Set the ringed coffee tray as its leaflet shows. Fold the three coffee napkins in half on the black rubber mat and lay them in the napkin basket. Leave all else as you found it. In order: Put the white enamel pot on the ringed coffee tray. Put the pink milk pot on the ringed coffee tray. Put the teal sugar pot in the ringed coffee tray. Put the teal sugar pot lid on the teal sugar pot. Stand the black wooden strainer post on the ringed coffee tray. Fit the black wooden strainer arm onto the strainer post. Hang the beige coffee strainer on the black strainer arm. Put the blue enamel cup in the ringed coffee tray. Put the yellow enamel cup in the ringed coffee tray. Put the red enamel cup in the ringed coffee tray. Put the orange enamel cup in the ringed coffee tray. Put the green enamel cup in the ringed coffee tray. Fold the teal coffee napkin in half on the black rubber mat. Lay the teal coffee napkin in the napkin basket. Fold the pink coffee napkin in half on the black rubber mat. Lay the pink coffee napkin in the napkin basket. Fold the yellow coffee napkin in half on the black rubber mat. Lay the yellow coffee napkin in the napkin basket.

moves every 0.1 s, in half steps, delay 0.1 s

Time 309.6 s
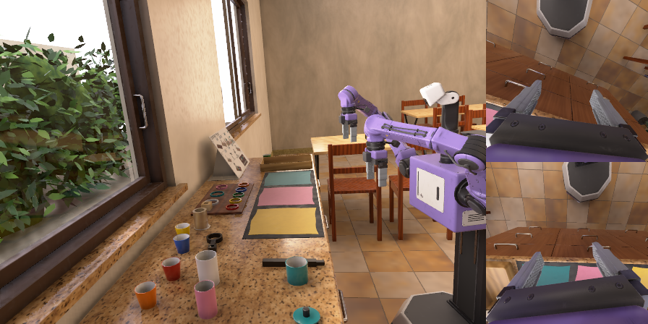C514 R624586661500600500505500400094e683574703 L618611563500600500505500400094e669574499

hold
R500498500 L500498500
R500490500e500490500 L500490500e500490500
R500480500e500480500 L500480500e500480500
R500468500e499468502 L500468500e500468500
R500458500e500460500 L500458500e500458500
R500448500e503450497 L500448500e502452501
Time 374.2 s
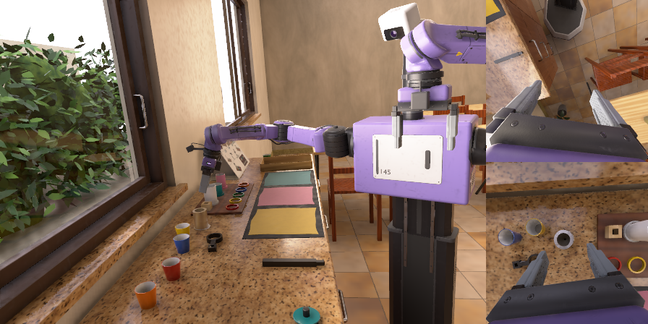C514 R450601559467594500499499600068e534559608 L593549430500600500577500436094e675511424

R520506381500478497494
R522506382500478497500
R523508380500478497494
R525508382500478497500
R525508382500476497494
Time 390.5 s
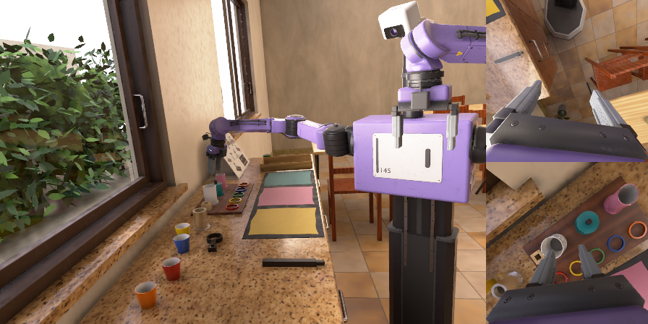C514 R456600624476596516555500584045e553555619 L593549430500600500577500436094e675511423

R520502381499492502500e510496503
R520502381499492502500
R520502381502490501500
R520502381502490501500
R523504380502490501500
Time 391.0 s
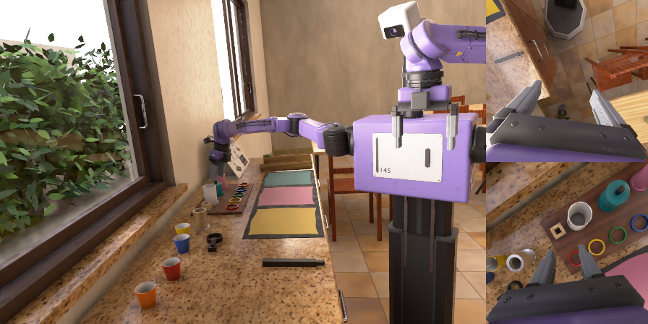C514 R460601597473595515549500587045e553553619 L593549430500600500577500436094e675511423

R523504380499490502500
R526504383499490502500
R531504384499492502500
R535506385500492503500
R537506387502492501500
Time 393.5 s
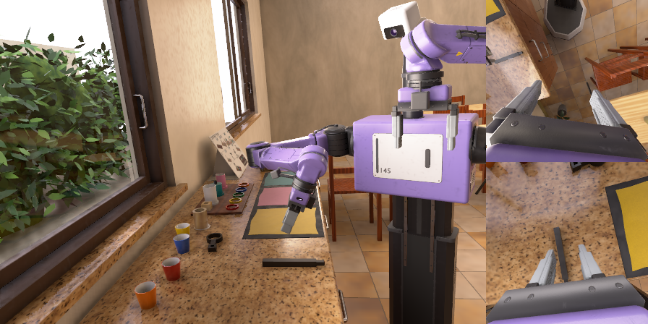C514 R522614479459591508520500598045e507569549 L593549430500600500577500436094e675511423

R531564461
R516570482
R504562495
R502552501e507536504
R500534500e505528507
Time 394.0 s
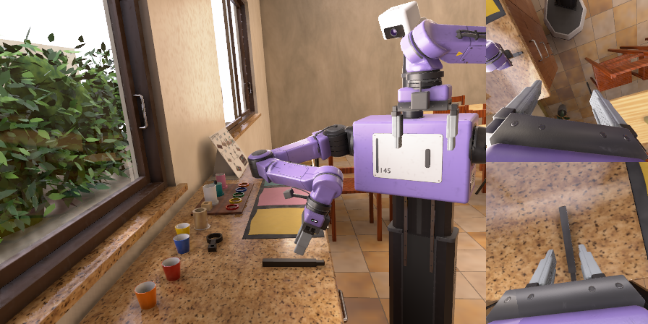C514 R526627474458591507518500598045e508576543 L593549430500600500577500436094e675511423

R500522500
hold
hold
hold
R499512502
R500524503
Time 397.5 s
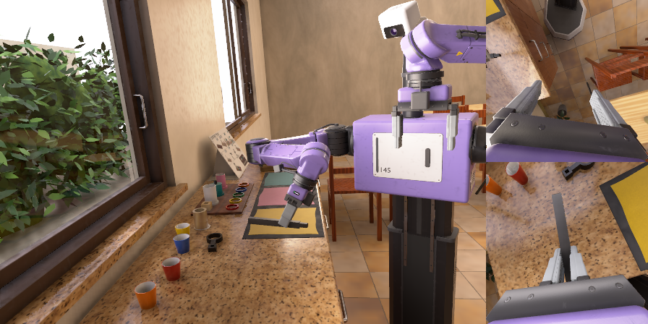C514 R515607484453588507542516589017e507565558 L593549430500600500577500436094e675510423

R446466548481536513500
R447468550481536513500
R449470551481534513500
R449472554481534513500
R453474555480534512500
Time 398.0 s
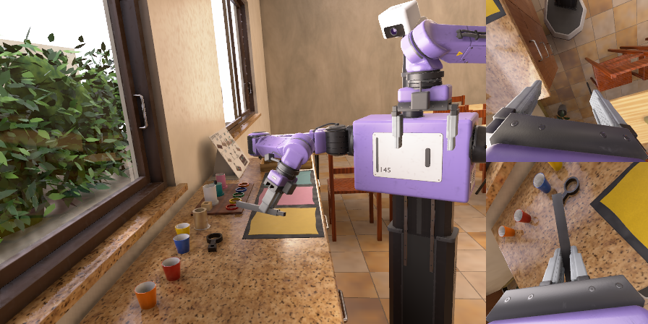C514 R502600495446584507562533571017e510562573 L593549430500600500577500436094e675510423

R453476555478534513500
R455478556478534513500
R456480557478534513500
R458482559478532513500
R461482558478532513500
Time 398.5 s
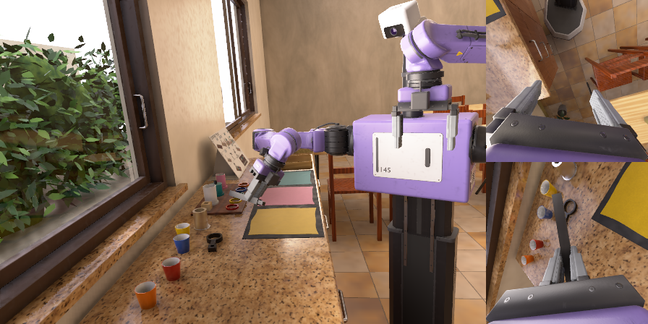C514 R492595508441580508574550545017e516561588 L593549430500600500577500436094e675510423

R461484561476532513500
R462486563476532513500
R462488563476532513500
R465488562476530513500
R465488562476530513500
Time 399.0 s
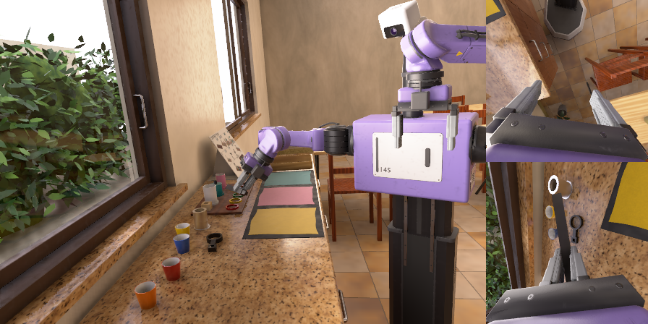C514 R483591522435575509576564514017e526562601 L593549430500600500577500436094e675510423

R468488562476530513500
R468490562476530513500e552500544 Le500502500
R468490562473530513500
R468490565473528513500
R469490563473528513500
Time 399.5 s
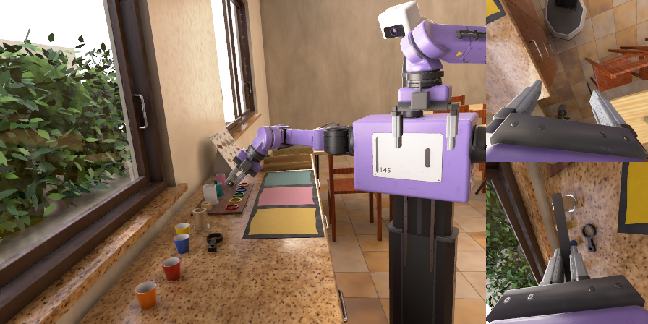C514 R475589537430570510568571483017e538563612 L593549430500600500577500436094e675511423

R471494565473528513500
R472494563473528513500
R471494565471528515500
R472494563471526515500
R474496564470526514500
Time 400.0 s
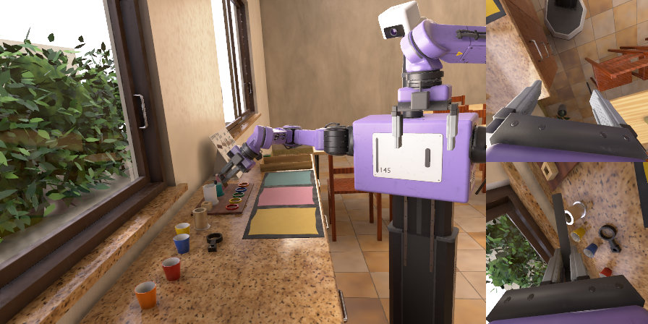C514 R468588551425565511553570453017e550567618 L593549430500600500577500436094e675511423

R474496564470526514500
R474498564470526514500
R472498563470524514500
R472498563470524514500
R472498563469524515500
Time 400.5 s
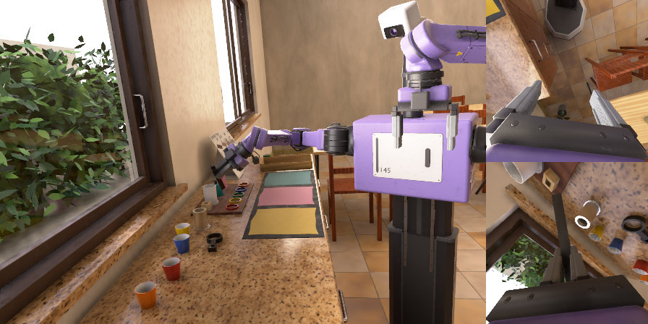C514 R462587566420559512534560428017e561572622 L593549430500600500577500436094e675511423

R472498563469524515500
R474500562469522515500
R471500562469522515500
R472502560467522514500
R472502560467522514500
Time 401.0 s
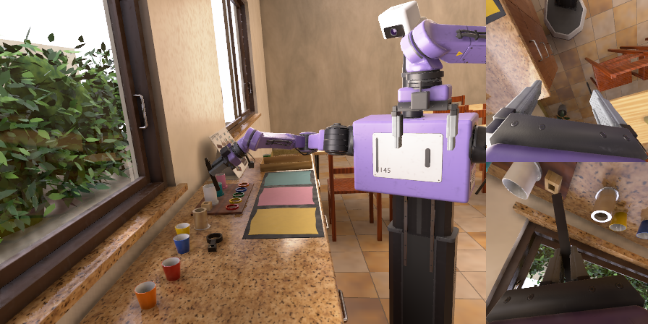C514 R455587580416553513513542410017e567578622 L593549430500600500577500436094e675511423

R472502560467520514500
R472502560469520515500
R472502560469520515500
R472504558469520515500
R474508554470518514500
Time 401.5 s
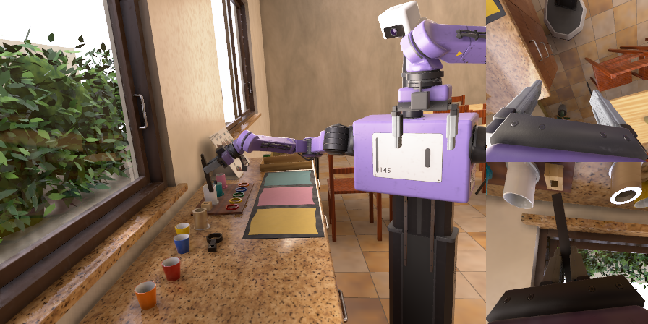C514 R448588594413547514494518402017e570584621 L593549430500600500577500436094e675511423

R479520546474516512500
R484532537479512509500
R490540521488508505500
R495542509
R500534503
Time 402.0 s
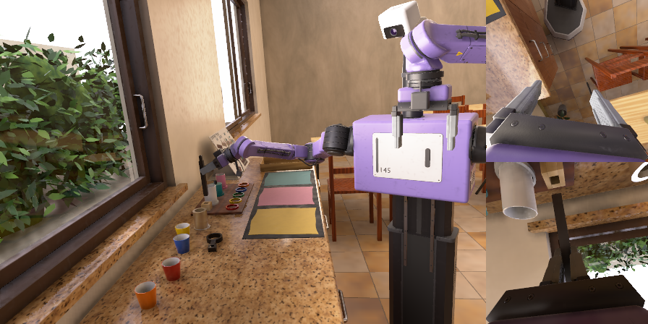C514 R444594603411543515483500401017e571589619 L593549430500600500577500436094e675511423

R503522500
R501510498
hold
hold
hold
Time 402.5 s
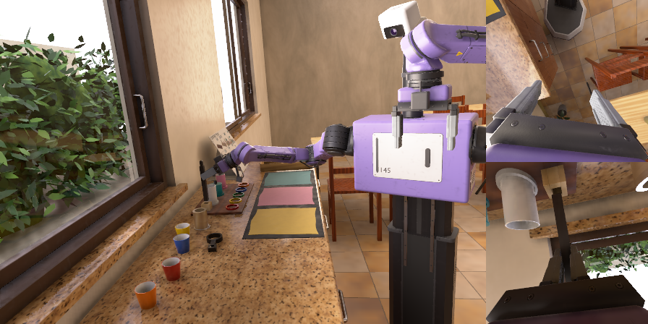C514 R444598603411543515483500401017e572590619 L593549430500600500577500436094e675511423

R500500500
R499502502
R497506500
R497506500
R497508500
R497508500
R500510500
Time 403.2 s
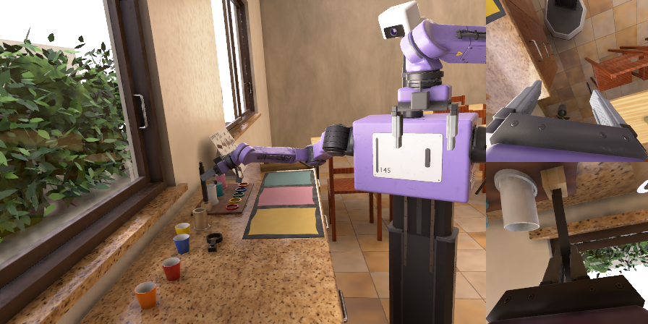C514 R444600603411543515483500401017e572591619 L593549430500600500577500436094e675511423

R500510500
R500510500
R500510500
R500510500
R500512500
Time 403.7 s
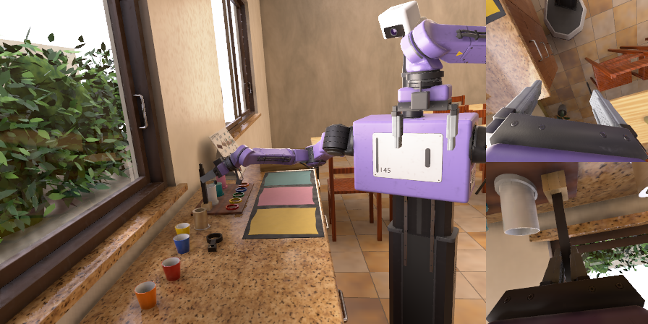C514 R443602603411543515483500401017e572592618 L593549430500600500577500436094e675511423

R500510500
R500510500
R500510500
R500510500
R500510500
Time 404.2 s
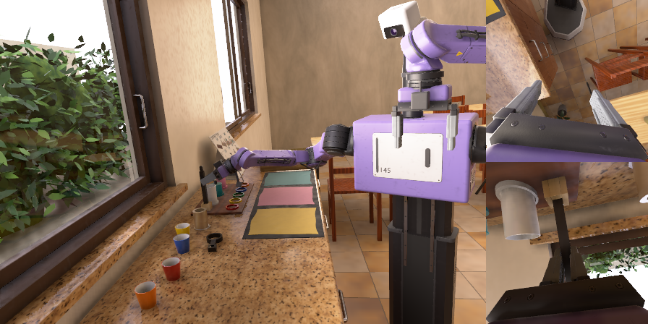C514 R443604603411543515483500401017e572592618 L593549430500600500577500436094e675511423

R500510500e502492504
R500510500e502486507
R500510500e501482508
R500510500e500486506
R500510500e500494503
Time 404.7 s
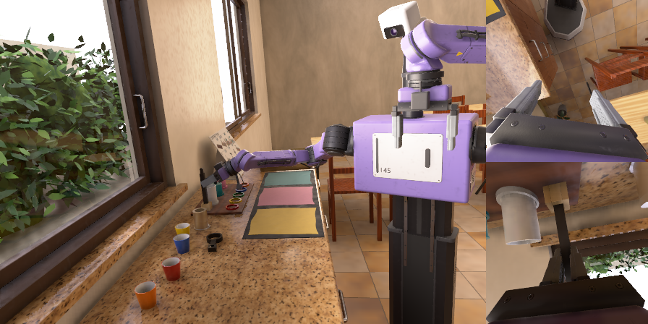C514 R443607603411543515483500401017e572590619 L593549430500600500577500436094e675511423

R500510500
R500510500
R500508500
hold
hold
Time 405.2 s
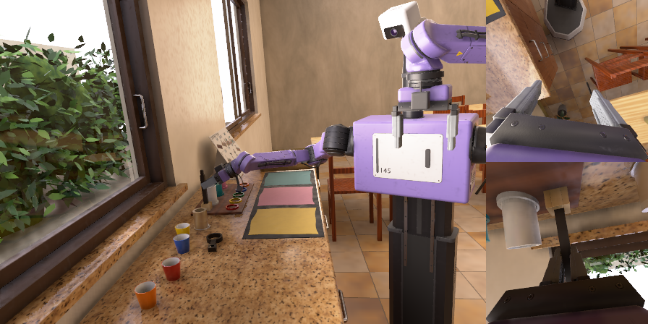C514 R444608603411542516483501401017e573590619 L593549430500600500577500436094e675511423

R499506502500500497500
hold
R500506500
hold
R500508500
R499512502
R499516502
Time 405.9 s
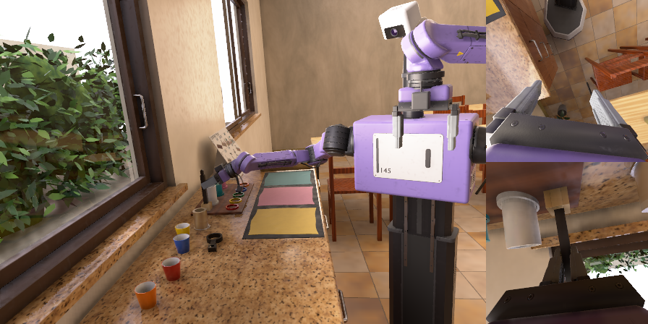C514 R444608603411542516483501401017e573590619 L593549430500600500577500436094e675511423

hold
R499518502
hold
R497520503
R496522502
hold
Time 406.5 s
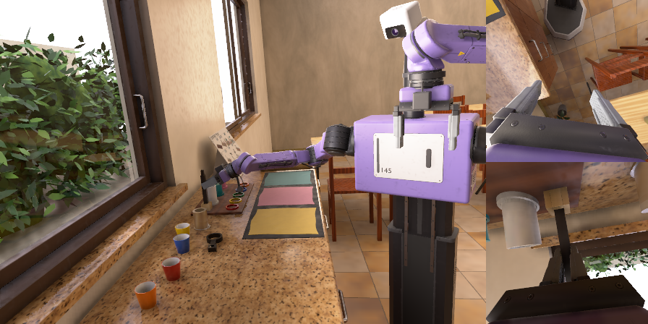C514 R444608603410541516483501401017e573591619 L594549430500600500577500436094e675511423

R496522502
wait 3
R497518503
R496512502
R496508502
R496502502
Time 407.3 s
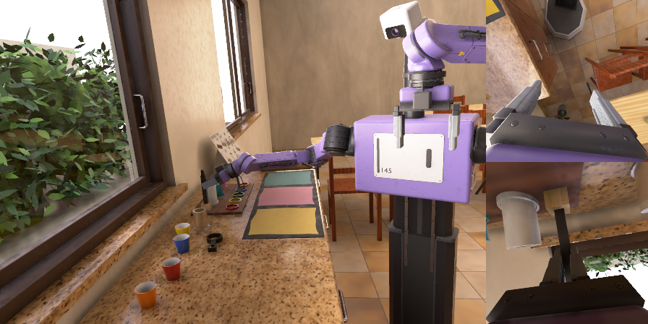C514 R444608603410542516483501401017e573591619 L593549430500600500577500436094e675511423

R499500502
R499496502
hold
hold
hold
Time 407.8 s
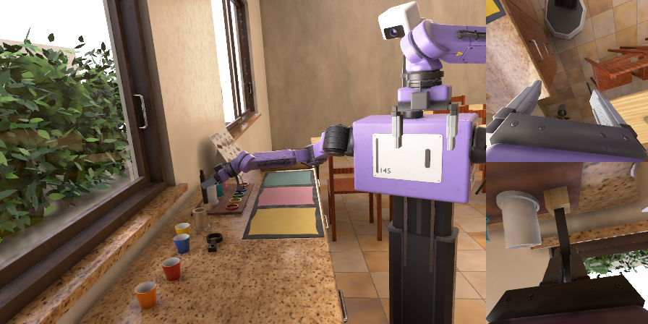C514 R443608603411543515483501401017e572590619 L593549430500600500577500436094e675511423

hold
R500502500
R500506500
R500510500
R500510500
hold
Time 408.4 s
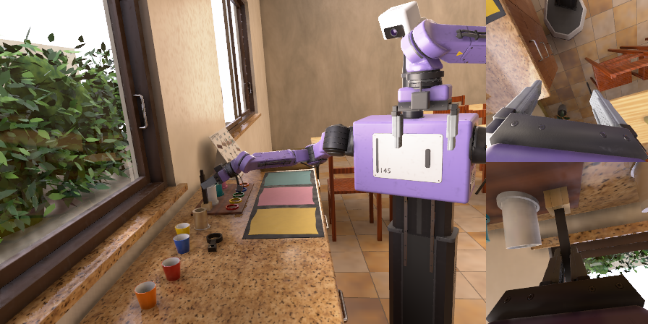C514 R443608603411543516483501401017e572590619 L593549430500600500577500436094e675511423

hold
hold
R497502500500500500500
hold
hold
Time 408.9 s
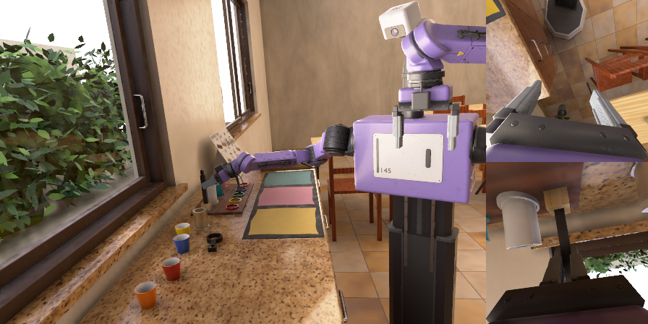C514 R444608603411542516483501401017e572590619 L593549430500600500577500436094e675511423

hold
R500500500
hold
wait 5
R500500500
R500500500500500500533
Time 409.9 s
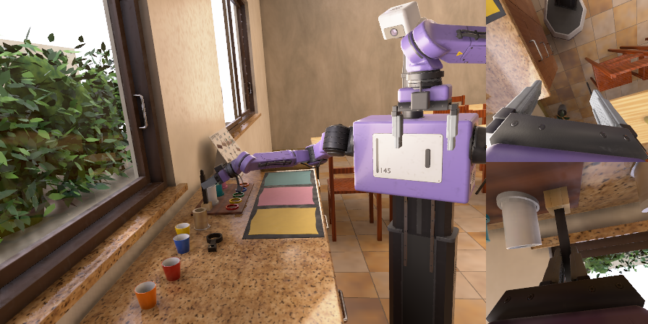C514 R444608603411542516483501401017e573590619 L593549430500600500577500436094e675511423

hold
hold
hold
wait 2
R503504500498500496500
R508506499498500490500
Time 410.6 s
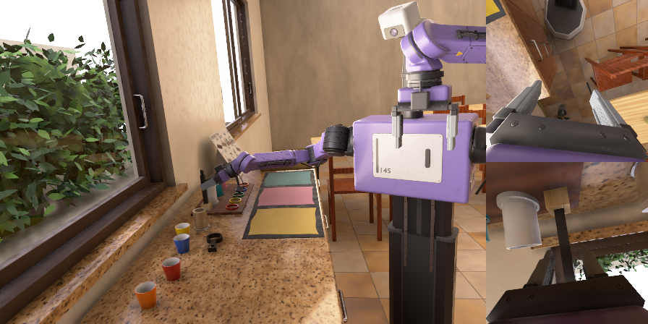C514 R444609603411543515483500401050e573590619 L593549430500600500577500436094e675511423

R518502497497500482500
R528496495495500475500
R536490491495500466500
R542488491494500461500
R543486487494498458500
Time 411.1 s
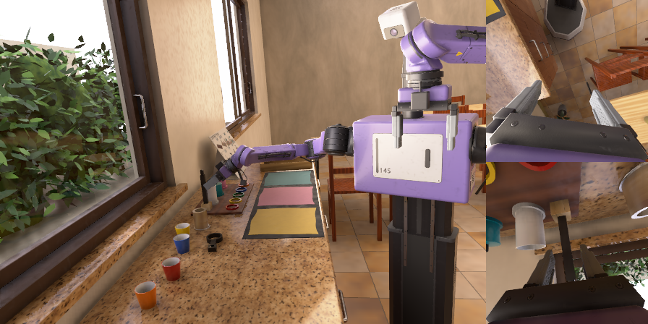C514 R450608602422561514483500401050e572581622 L593549430500600500577500436094e675511423

R542488481494494458500
R539490470495488459500
R534490458497482463500
R525494443500474469500
R516498432502466476500
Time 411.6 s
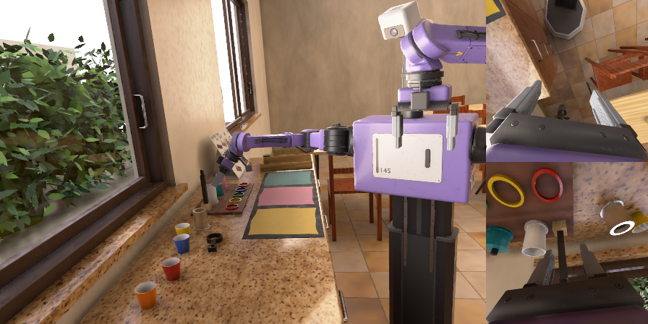C514 R458605594442581505494502400050e567572623 L593549430500600500577500436094e675511423

R510500427504462480500
R507500427504462483500
R507500427504462483500
R508500426504462483500
R508500426504462483500
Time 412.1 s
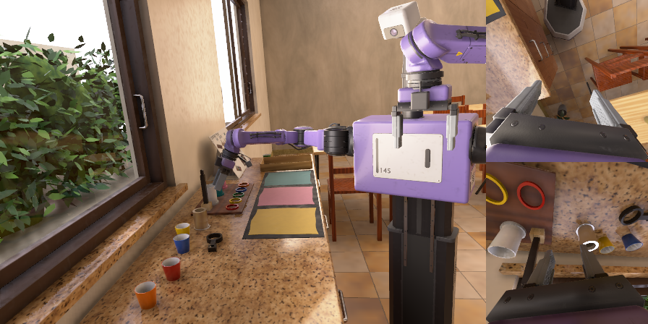C514 R460605577455589493524504403050e558568621 L593549430500600500577500436094e675511423

R507500427504462483500
R506502429506462484500
R506504429506462484500
R506506429507462485500
R504506427507462485500
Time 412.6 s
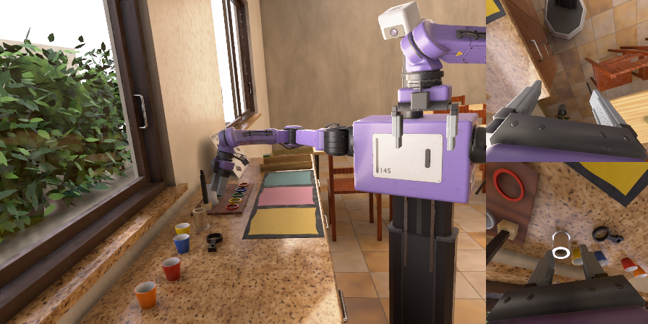C514 R462606561471594485553503415050e546566617 L593549430500600500577500436094e675511423

R503508429509462487500
R500510429508462488500
R499512431509460489500
R499512431509460489500
R498514432511460491500
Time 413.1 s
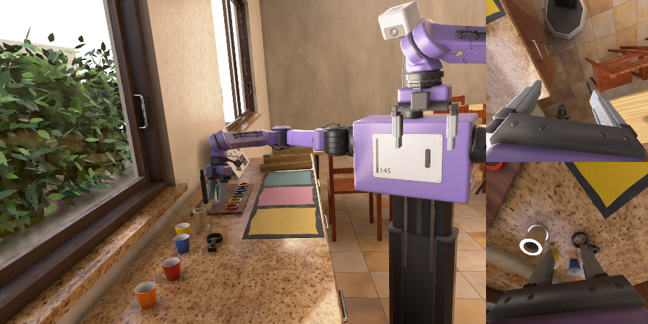C514 R462608545485598485577502436050e533564608 L593549430500600500577500436094e675511423

R496516431509462492500
R493518431511462493500
R492518433510460495500
R489518433510460495500
R491520434510460495500
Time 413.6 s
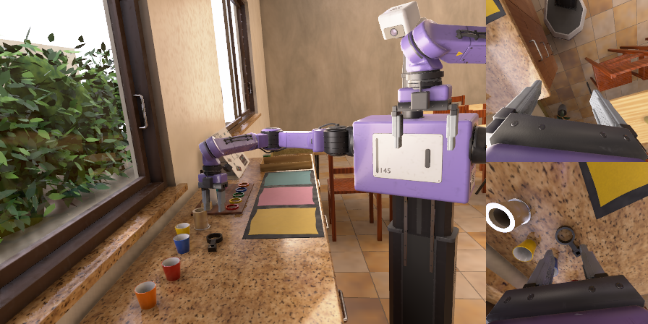C514 R460612529494599490593502463050e521563595 L593549430500600500577500436094e675511423

R489522433511460496500
R491524434511462496500
R491536437511464496500
R491548445510466495500
R494562461507476498500
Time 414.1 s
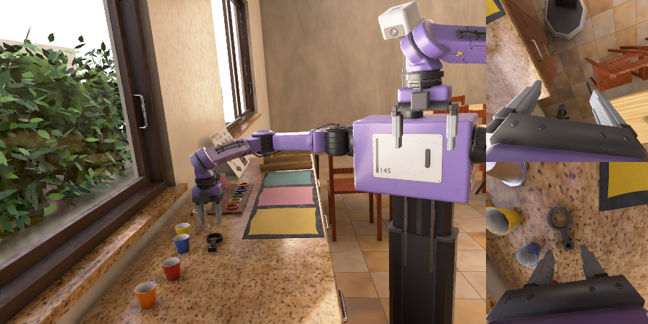C514 R458620514501600498600499492050e512563580 L593549430500600500577500436094e675511423

R497566479503486500500
R498562493
R500550500
R502536501
R500522500
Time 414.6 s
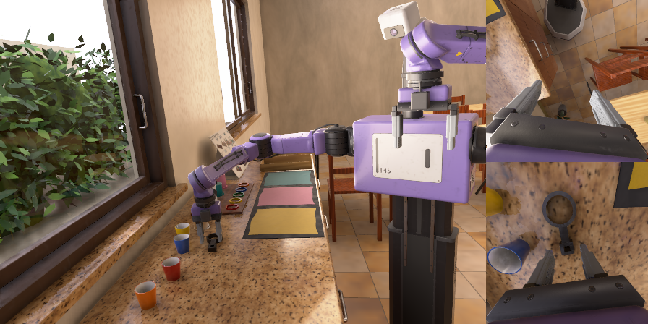C514 R458633512501600500600499499050e510566575 L593549430500600500577500436094e675511423

R500512500
hold
hold
hold
R500510500
R501520498
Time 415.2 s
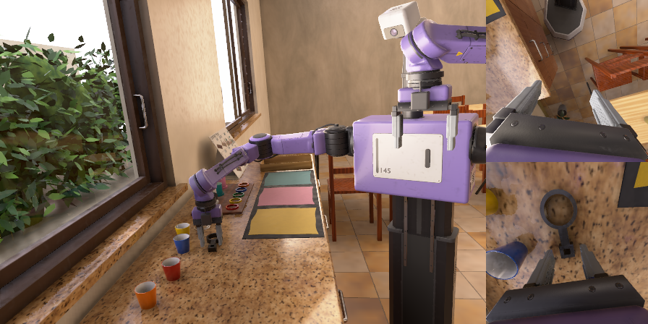C514 R458634512501600499600499498050e510566575 L593549430500600500577500436094e675511423

R501526498502500501500
R501522498502500501460
R500516500502500501460
R502510501500502500465
hold
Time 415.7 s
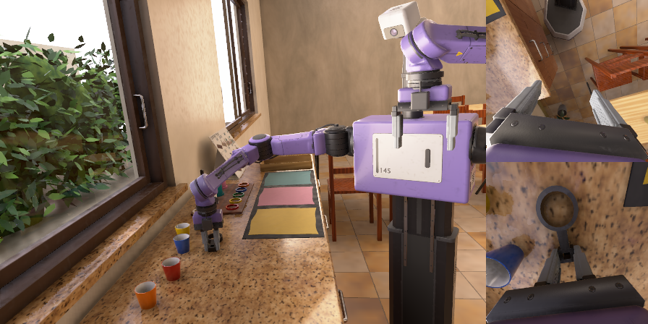C514 R458638511500600500600500498027e510567574 L593549430500600500577500436094e675511423

R502508501500500500500
hold
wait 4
R500498500
R500484500
R500456500
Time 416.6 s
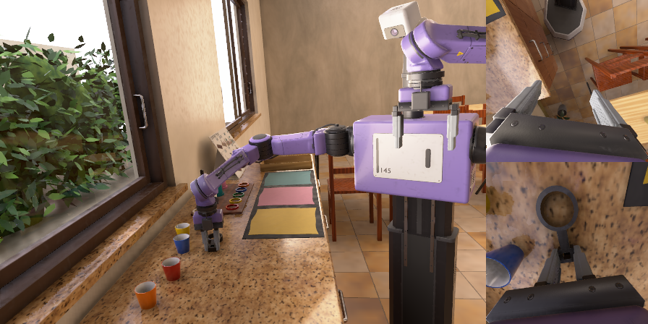C514 R458638512500600500600500498027e510567575 L593549430500600500577500436094e675511423

R500426500
R502402501
R502390504
R498386514
R495388530501502498500e505484515
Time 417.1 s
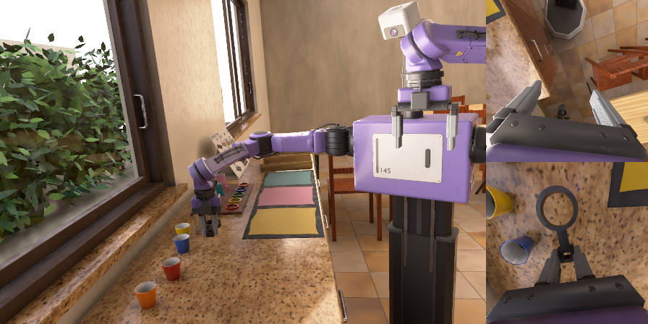C514 R458622512500600500600500498027e511563577 L593549430500600500577500436094e675511423

R491398553501504498500e512490526
R489410575500504500500
R486428593500504500500
R487442605500504500500
R486452609501506498500
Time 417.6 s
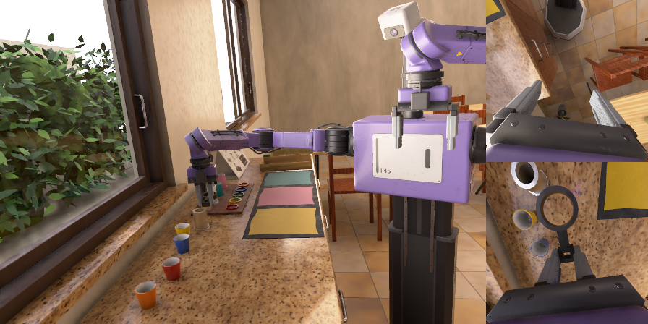C514 R455598527499600499600500496027e515560586 L593549430500600500577500436094e675511423

R486458612501506498500
R485460613501506498500
R483462615501506498500
R483462615
R483466615500506500500
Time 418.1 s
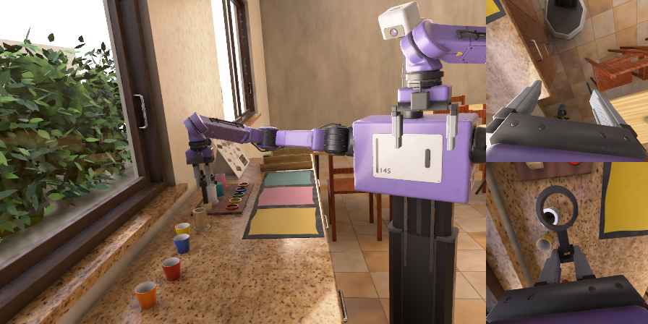C514 R452589552500600499600500491027e520562594 L593549430500600500577500436094e675511423

R485470616502506501500
R484476618502506501500
R482482619503506500500
R482488619
R483494615503506500500
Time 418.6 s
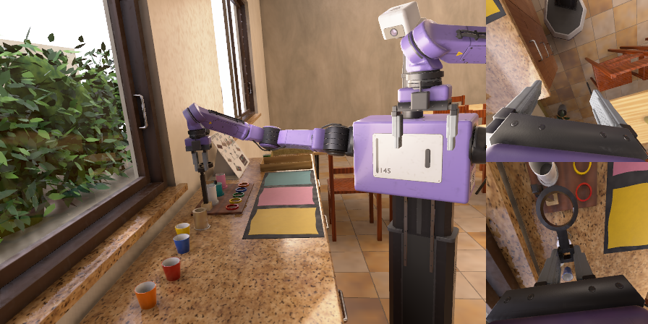C514 R448583579500600499599500487027e522562597 L593549430500600500577500436094e675511423

R486500606
R486504593502506501500
R489508577
R493518554
R495528533
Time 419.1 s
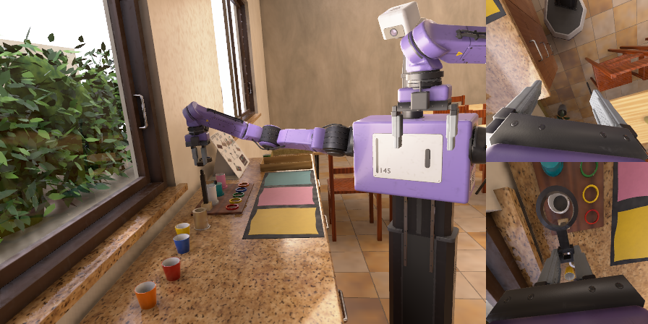C514 R445584600500600499599500484027e522562597 L593549430500600500577500436094e675511423

R498528514
R499522504
hold
hold
hold
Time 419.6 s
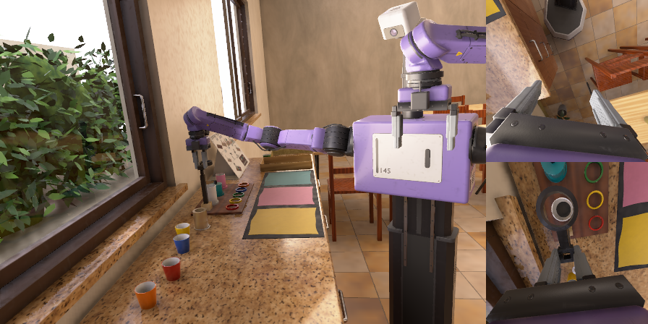C514 R444588603500600500599500484027e523563598 L593549430500600500577500436094e675511423

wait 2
R500500500501502498500
R500502500504502498500
R501504498506500500500
R501506498
R502506501
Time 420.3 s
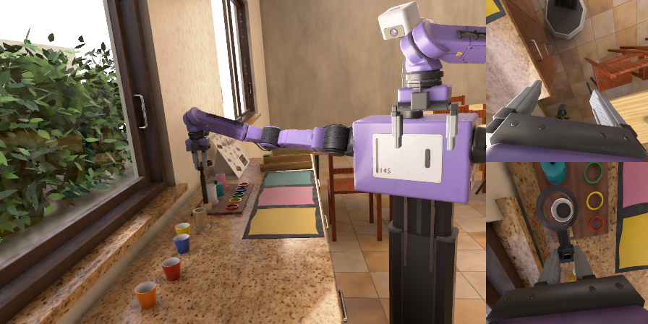C514 R444589603500600503599500483027e523563598 L593549430500600500577500436094e675511423

R502508501
R500508500
R500508500
R500508500
R500508500
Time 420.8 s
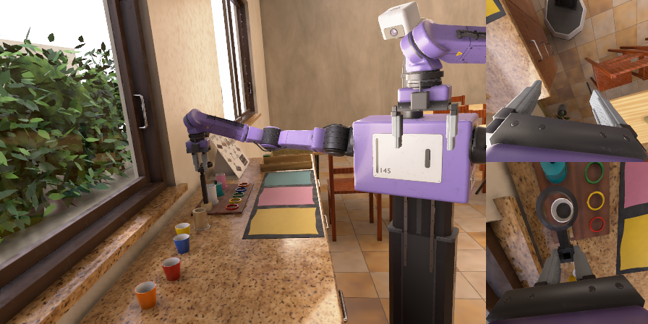C514 R444591603500600502599500483027e523563599 L593549430500600500577500436094e675511423

R500510500
R500510500
R502508501
R503508500
R501508498
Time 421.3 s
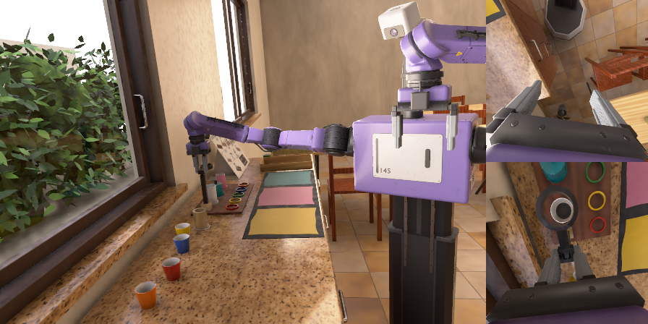C514 R444593603500600503599500483027e524564599 L593549430500600500577500436094e675511423

R501508498
R500508500
R500508500
R500508500
R500510500
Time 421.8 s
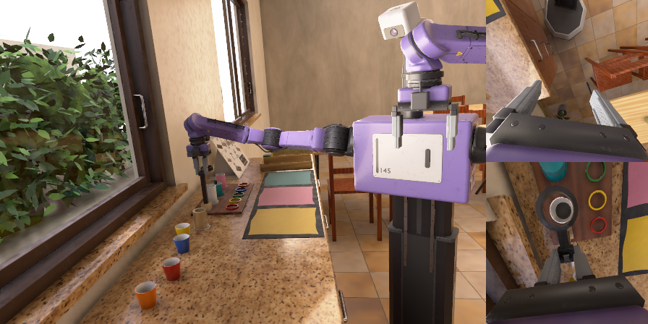C514 R444595603500600502599500483027e524564600 L593549430500600500577500436094e675511423

hold
hold
R499510504
R496504502
R497504503
hold
